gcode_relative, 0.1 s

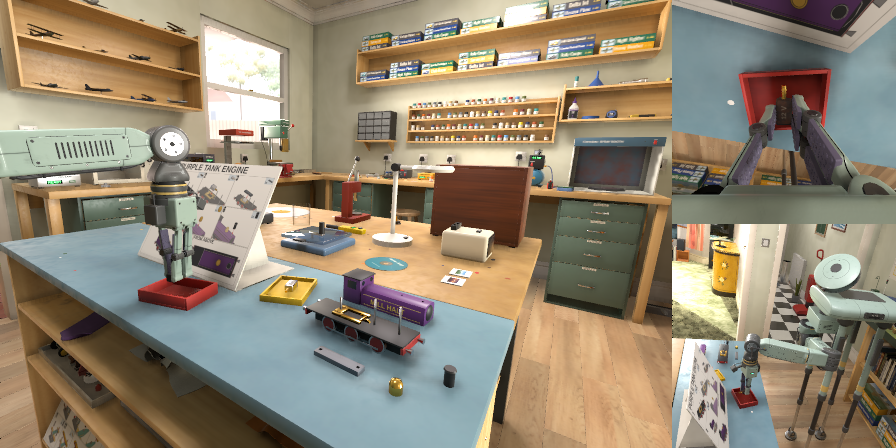R 602 316 61, 0 0 -100, 23 -97 0, 19. Base. Camera 258 -315 294, 80 56 -20, 57 -82 2

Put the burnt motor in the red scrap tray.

G91 G1 X0.2 Y0.9 Z0.1 A-0.4 B0.3 C0.2 S0.0
